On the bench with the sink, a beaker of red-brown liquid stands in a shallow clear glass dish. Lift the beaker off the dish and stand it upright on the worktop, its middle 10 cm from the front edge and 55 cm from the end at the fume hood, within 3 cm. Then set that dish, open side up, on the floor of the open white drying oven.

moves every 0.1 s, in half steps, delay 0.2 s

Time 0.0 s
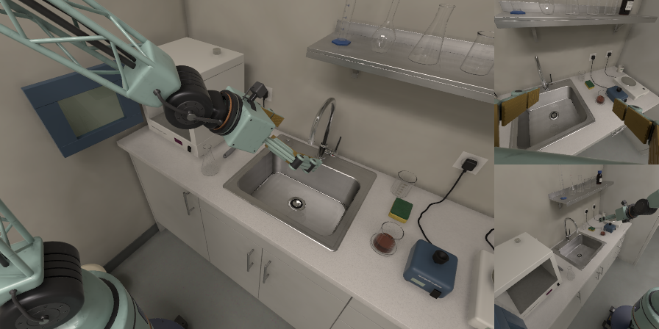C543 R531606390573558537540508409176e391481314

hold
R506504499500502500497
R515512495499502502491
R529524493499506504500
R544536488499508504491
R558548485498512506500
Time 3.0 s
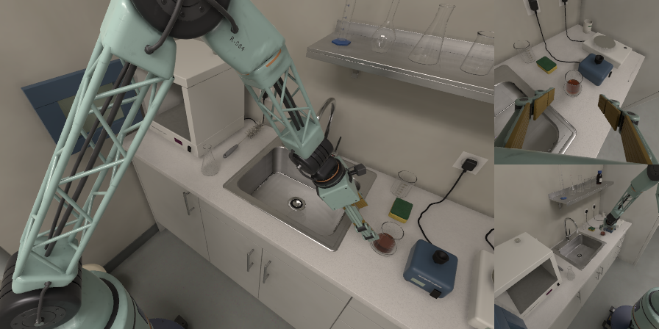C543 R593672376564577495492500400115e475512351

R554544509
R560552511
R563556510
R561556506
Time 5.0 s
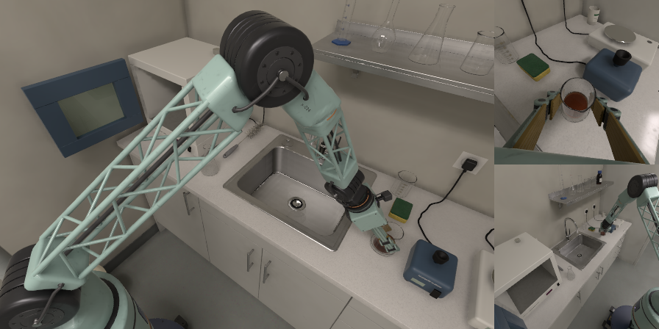C543 R622700377564576495492500400067e504539357

R500494500
R500486500500500500492
R500476500
R500470500
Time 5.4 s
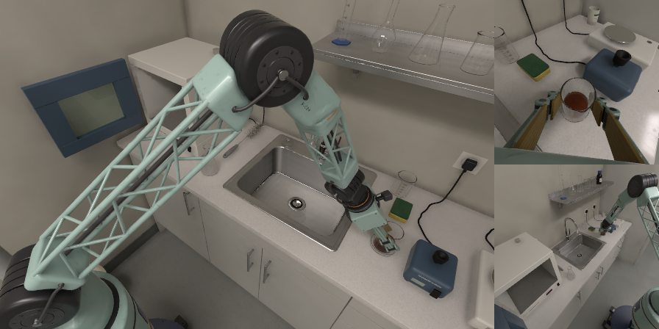C543 R622699377564576495492500400067e503538357

R498466499
R498466499
R500472500
R502482501
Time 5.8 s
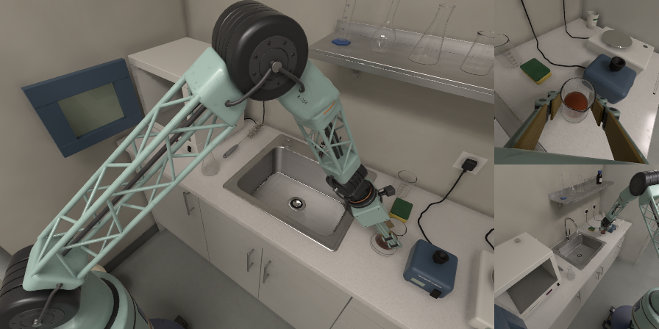C543 R621692377564576495492500400067e500534355

R502490501
hold
R500498500
hold
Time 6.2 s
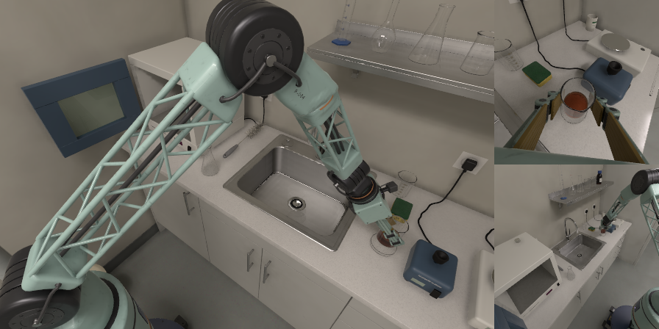C543 R622690377564577495492500400067e499533355

R498498499
R494500491500502500500
R488500482500506500500
R479498470500508500500
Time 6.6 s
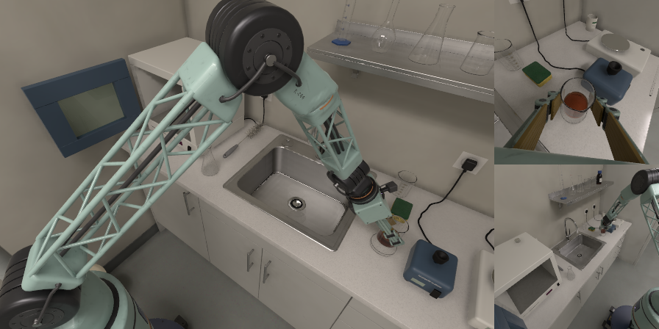C543 R621690377564577494492500400067e498533355

R469500456499512502500
R461500443499516502500
R453502436499520502500
R452500431499522502500
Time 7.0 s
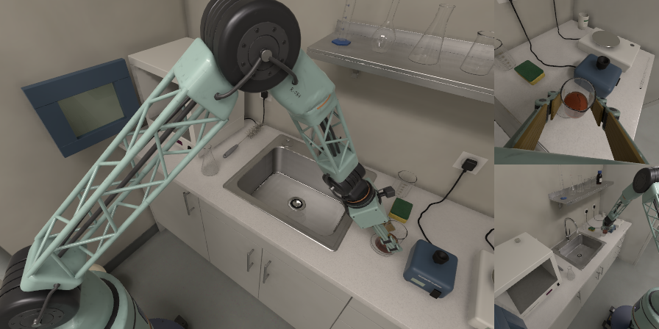C543 R615690368564577490484500401067e496530352

R454502434499522502500
R461510446499520502500
R470518459497518501500
R478528469497512501500
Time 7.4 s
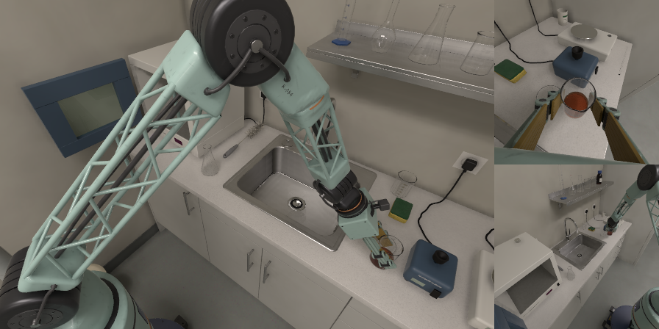C543 R606690355562577482470501405067e494526349

R482538476
R490538486499502502500
R494530494
R497522498
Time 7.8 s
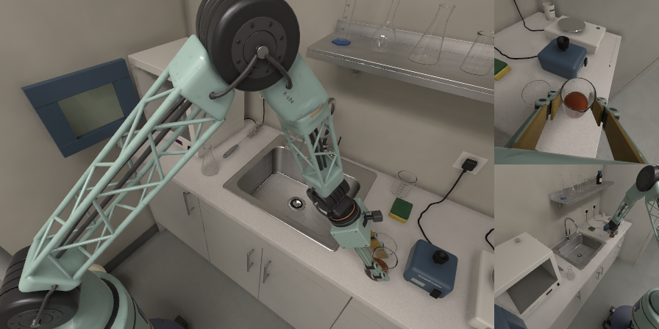C543 R602697350561576478465500406067e497529350

R498516499
R500510500
hold
hold
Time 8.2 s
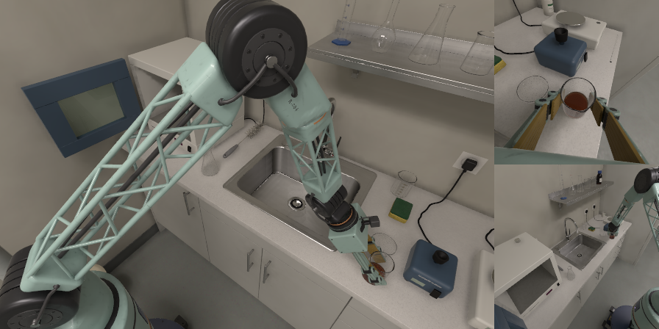C543 R602701350560577477465500406067e499532351

R500502500500500500537
hold
hold
hold
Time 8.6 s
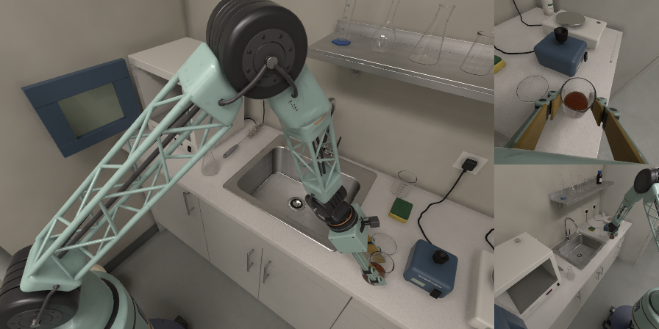C543 R602701350560577477465500406068e499532351

hold
hold
R500498500
R492492502
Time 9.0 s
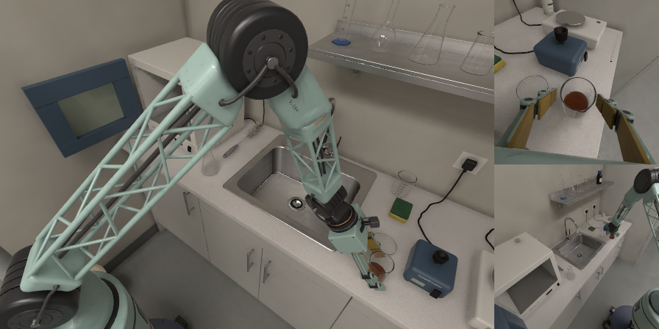C543 R602701350560577477465500406104e499532351

R481486507
R465474513
R455466518
R443454525
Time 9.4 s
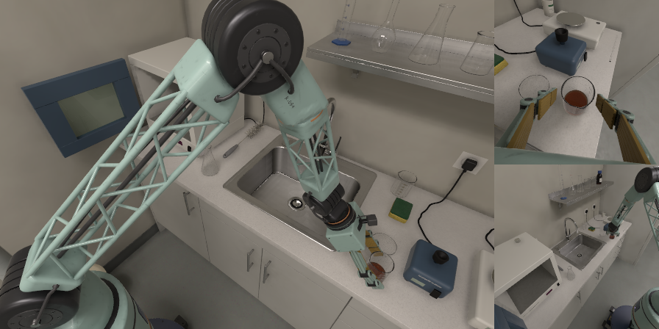C543 R598698351560577478465500406104e496529351

R439452532
R449454541
R468460549
R493472555499504502500
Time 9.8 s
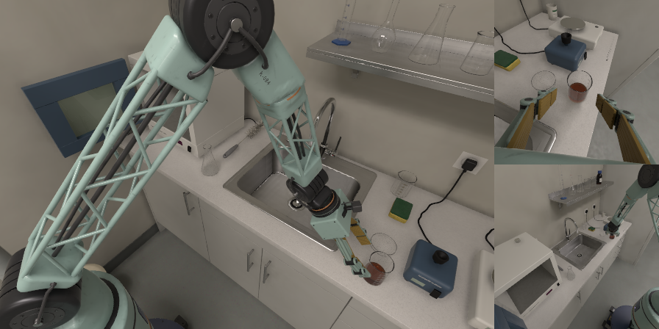C543 R587688358561576478465501406104e484520354

R514480562499508502500
R539492571501508503500
R558500572501506503500
R572508561500504500500
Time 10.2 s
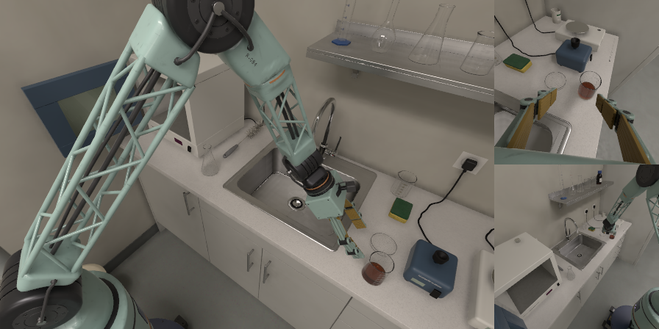C543 R589684371559577475461500408104e481520361

R578516549501504498500
R573520531
R564520516
R547516505
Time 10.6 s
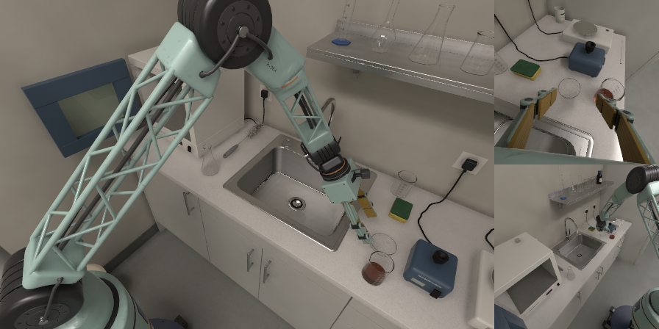C543 R604687381556578472457499410104e490530368

R534514499
R518504498501498496500
hold
hold
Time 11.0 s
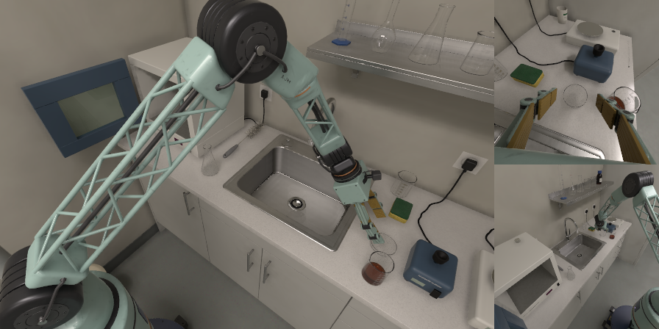C543 R611689382557577473458499409104e494535369

hold
R505508496
R510518495
R519530493
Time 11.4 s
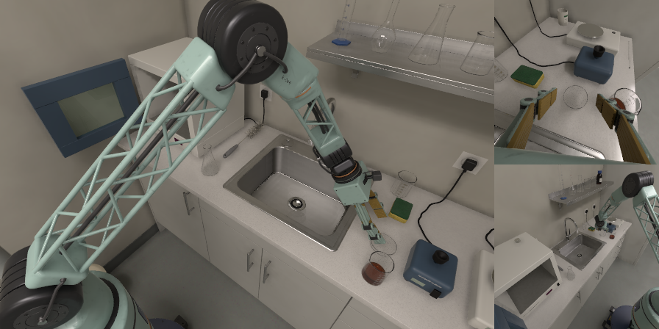C543 R612689382558577473458500409104e495535369

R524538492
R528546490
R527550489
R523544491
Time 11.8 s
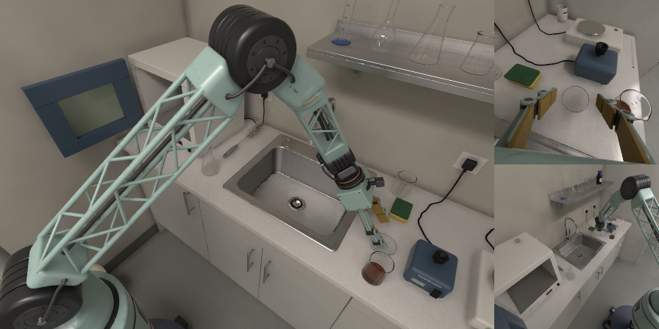C543 R616697380558577473458499409104e500541369

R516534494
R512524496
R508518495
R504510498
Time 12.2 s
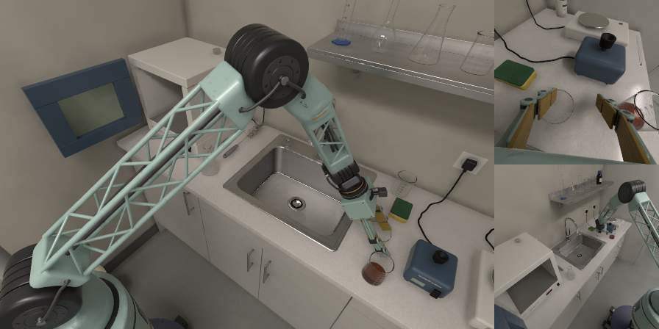C543 R620705378558577473458500409104e506547369

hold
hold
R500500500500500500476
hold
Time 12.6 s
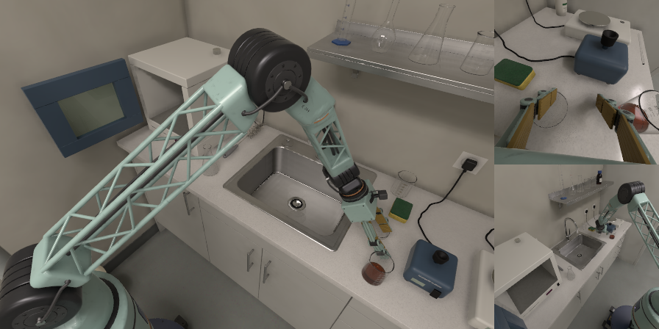C543 R621706378558577473458500409104e506548369

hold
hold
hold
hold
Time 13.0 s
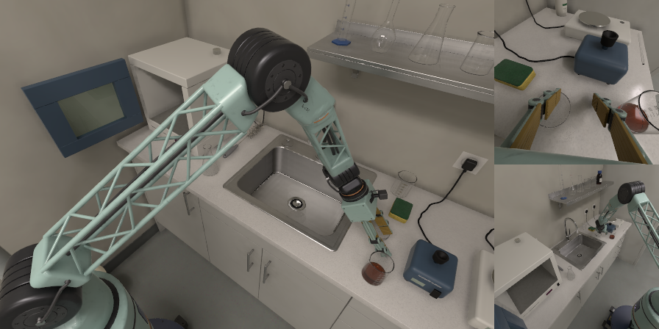C543 R621706378558577473458500409080e506548369

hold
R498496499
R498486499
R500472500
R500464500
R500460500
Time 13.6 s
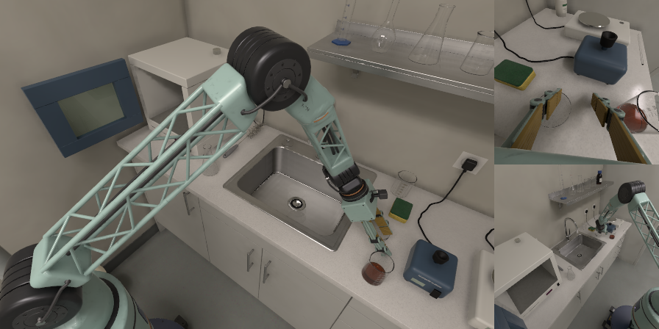C543 R621704378559577473458500409080e505546369

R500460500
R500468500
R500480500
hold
